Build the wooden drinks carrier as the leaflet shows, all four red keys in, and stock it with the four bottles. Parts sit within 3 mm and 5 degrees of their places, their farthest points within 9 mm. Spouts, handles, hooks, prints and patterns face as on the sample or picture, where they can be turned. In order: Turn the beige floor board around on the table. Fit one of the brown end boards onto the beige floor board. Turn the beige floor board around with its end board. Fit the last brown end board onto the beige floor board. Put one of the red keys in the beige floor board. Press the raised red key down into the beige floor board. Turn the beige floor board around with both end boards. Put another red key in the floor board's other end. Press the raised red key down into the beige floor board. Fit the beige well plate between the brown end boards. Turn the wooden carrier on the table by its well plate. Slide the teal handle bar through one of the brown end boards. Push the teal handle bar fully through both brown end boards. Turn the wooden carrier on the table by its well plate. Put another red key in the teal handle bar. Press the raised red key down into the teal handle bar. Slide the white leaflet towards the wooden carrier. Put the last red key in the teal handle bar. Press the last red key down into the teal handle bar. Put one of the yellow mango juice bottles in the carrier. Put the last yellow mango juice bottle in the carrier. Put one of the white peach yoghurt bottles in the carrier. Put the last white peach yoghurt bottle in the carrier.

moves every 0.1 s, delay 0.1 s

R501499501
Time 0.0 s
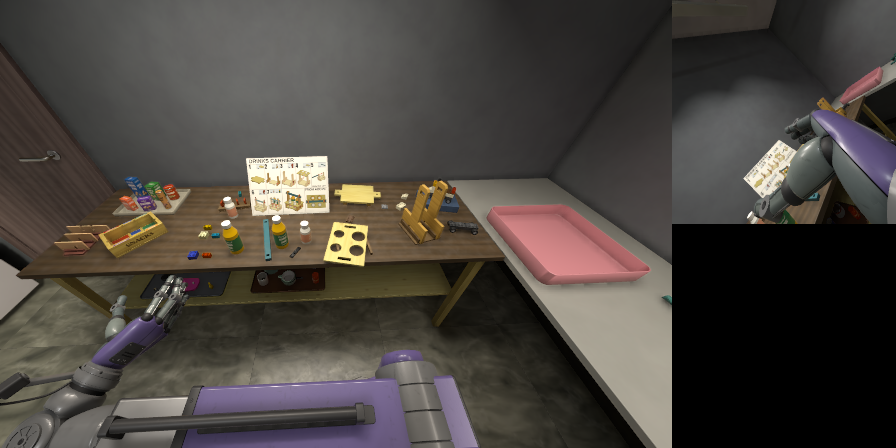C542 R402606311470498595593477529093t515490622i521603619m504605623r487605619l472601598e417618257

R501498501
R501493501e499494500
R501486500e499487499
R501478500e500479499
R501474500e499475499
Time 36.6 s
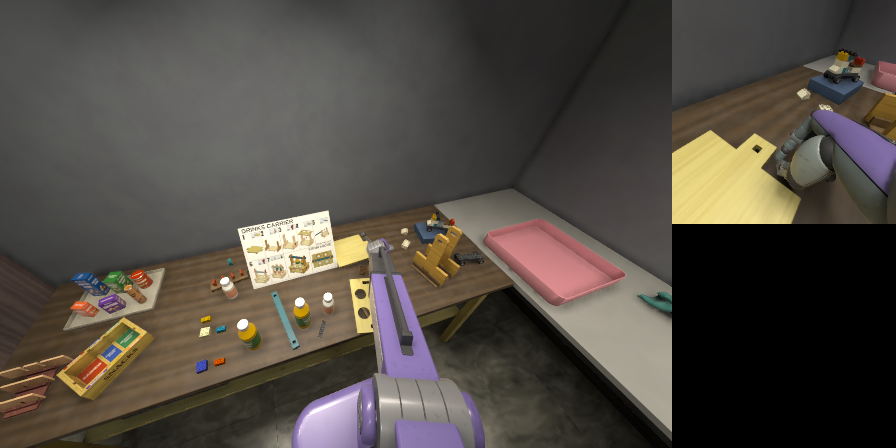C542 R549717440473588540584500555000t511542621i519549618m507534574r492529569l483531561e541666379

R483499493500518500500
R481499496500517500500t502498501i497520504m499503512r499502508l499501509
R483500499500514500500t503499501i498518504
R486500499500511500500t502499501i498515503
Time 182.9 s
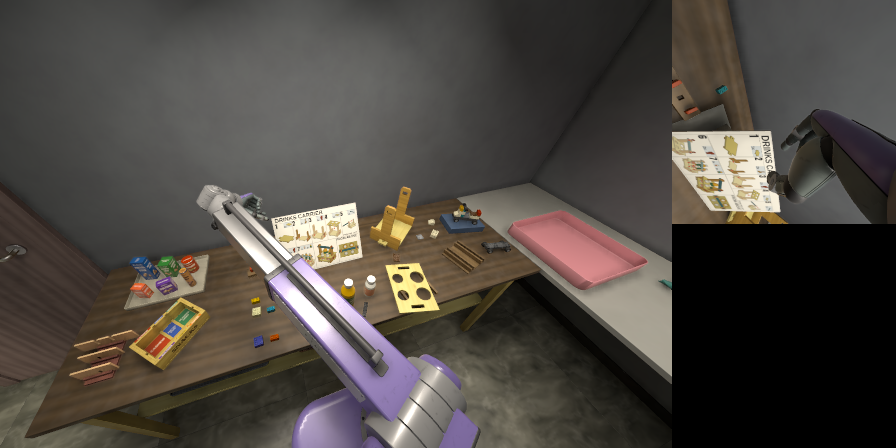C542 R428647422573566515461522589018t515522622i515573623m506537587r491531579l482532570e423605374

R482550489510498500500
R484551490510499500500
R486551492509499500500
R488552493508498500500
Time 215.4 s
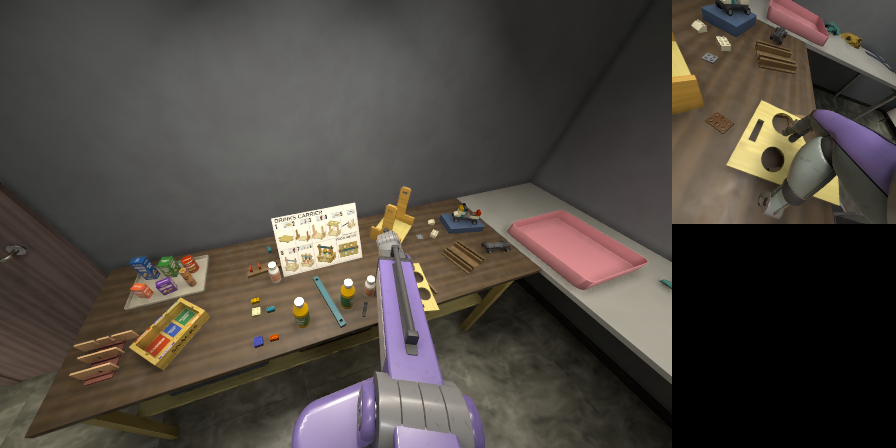C542 R567702399485597520598517488083t515499622i524597621m506596623r491532578l481532570e543643365

R514509486501520494500
R514510486502520493500
R513510485503519492500
R513510485503519492500
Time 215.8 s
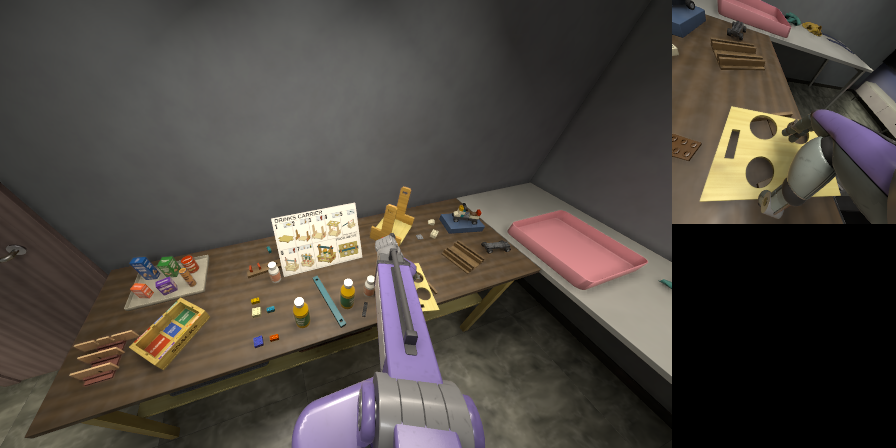C542 R573706394500597524592510462083t515499622i524597621m506596623r491532578l481532570e543648365

R512509485503518492500
R512509486503517492500
R509508488502514493500
R507505492502510494500
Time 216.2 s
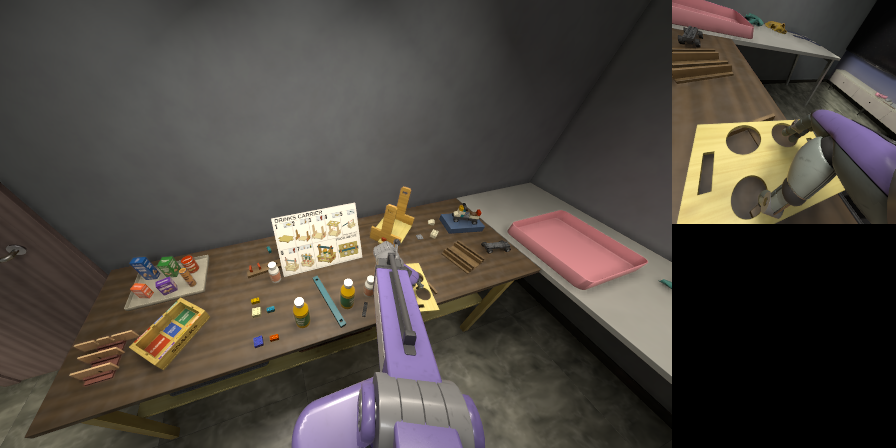C542 R578710388516595527581502442083t515499622i524597621m506596623r491532578l481532570e542654364

R504503496
hold
hold
hold
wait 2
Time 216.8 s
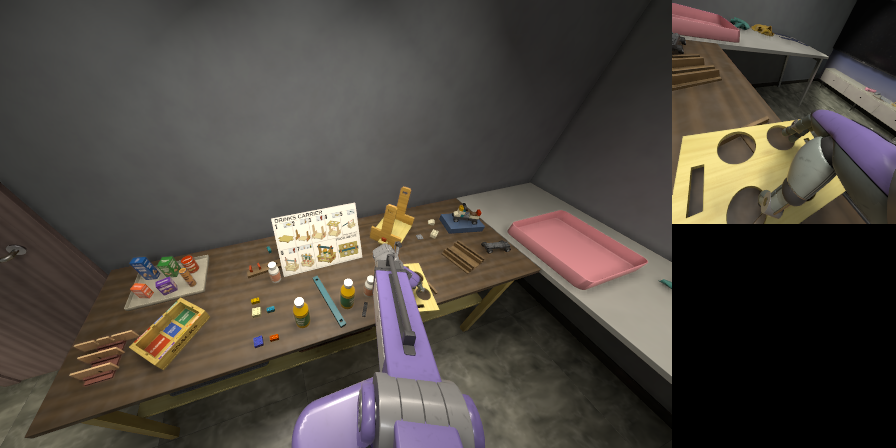C542 R579711387522594526577500437083t515499622i524597621m506596623r491532578l481532570e542657365

hold
R501506501500501500500
R502513503
R503518505
R504517504t500502500i500498500m500498500
R503514503t500505500i500495501m500495500
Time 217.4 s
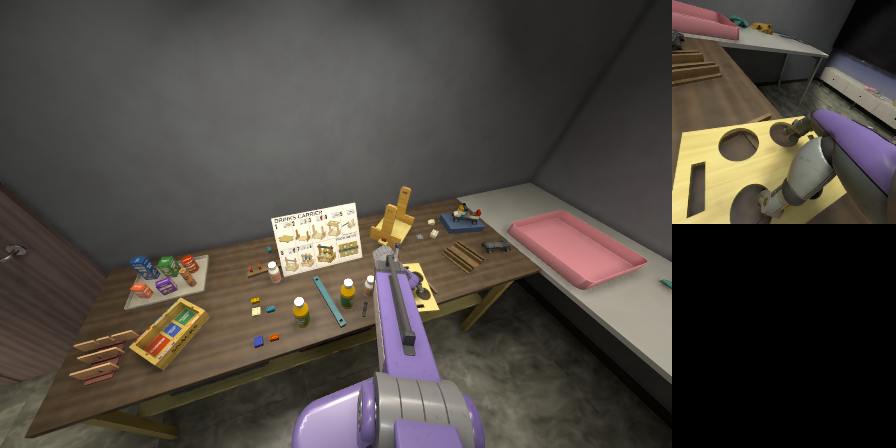C542 R580715388522594526577500436083t515499622i524597621m506596623r491532578l481532570e543660366

R503510503i500497501
R502506502i500498501
Ri500498501
R500500499
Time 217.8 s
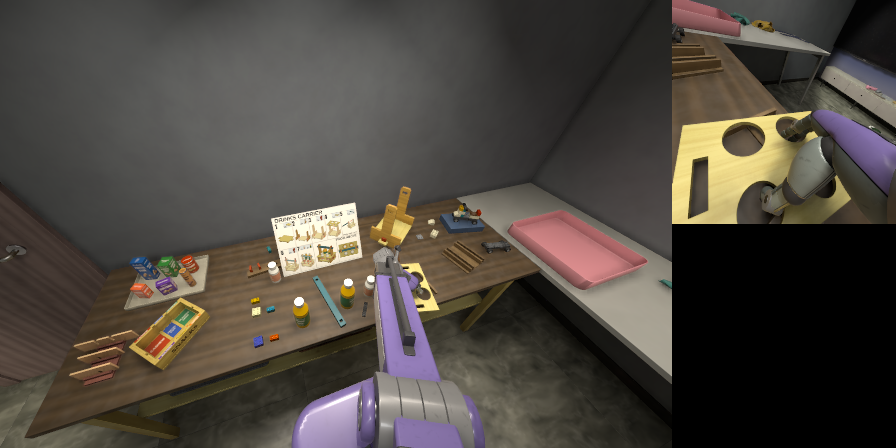C542 R581720389522594526577500436074t515503622i524593622m506592623r491532578l481532570e544664368

Ri500499500m500498500
Rt500503500i500496501m500495500
Rt500504500i500495500m500495500
Rt500504500m500495500
Rt500503500i500498500m500495500
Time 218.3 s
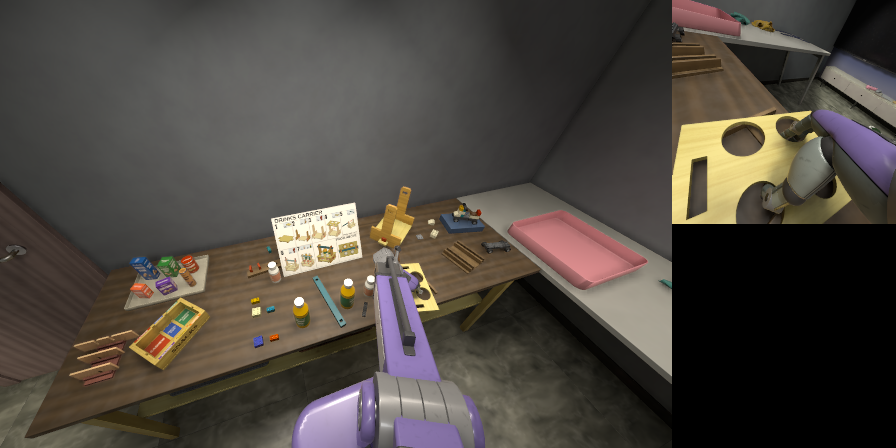C542 R581720389522594526577500436067t515506622i524588623m506588623r491532578l481532570e544665368

Rt500505500i500496501m500497500
Rt501520498i499489501m500490499r501499496l501500498
Rt502534494i499482500m500483497l502499496
Rt503538491i499480499m500481496r500499496
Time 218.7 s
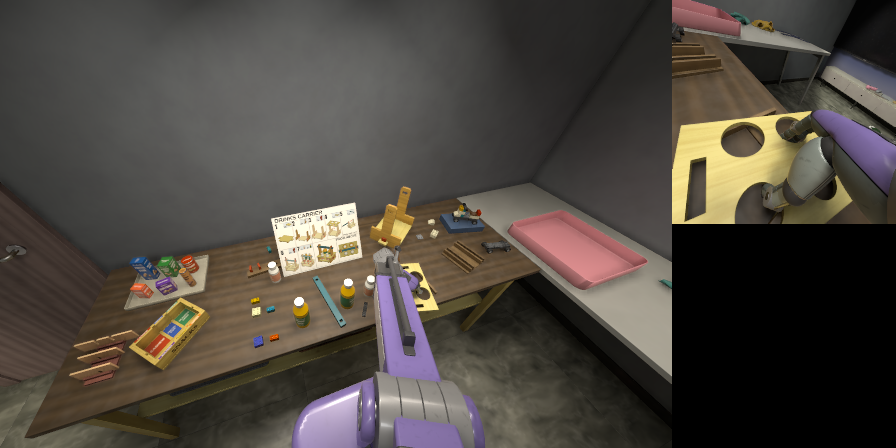C542 R581720389522594526577500436064t515507622i524586623m506586623r491531578l482532570e544664368

Rt503539490i499479498m499480495r500499496l502500496
Rr500499496l502500496
Rr500499496l501500496
R500498500i498478499m500479496r500499496l501499496
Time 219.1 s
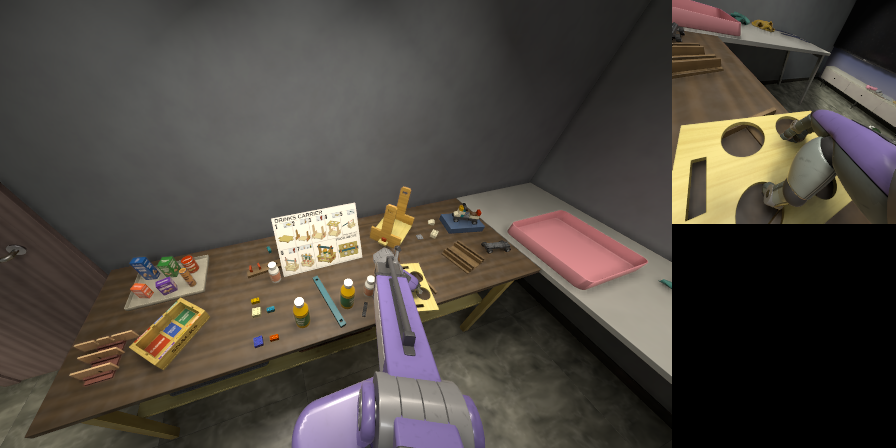C542 R581720389522594526577500436062t515509622i524585623m506585623r492530573l483531564e544664368

R500491500r500499496l500499496
R500483500r500499496
R500475499r500499496l500500498
R500471499m499478495r500500496l501501498
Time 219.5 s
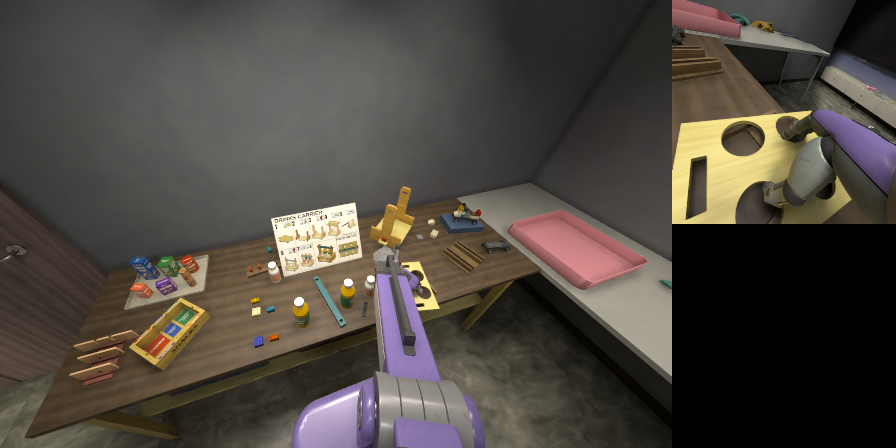C542 R581717389522594526577500436062t515509623i524586623m507586623r492529569l483530559e544662368

R501473499
R501479500r500500497l500501499
R500489500
R500495500r500500497
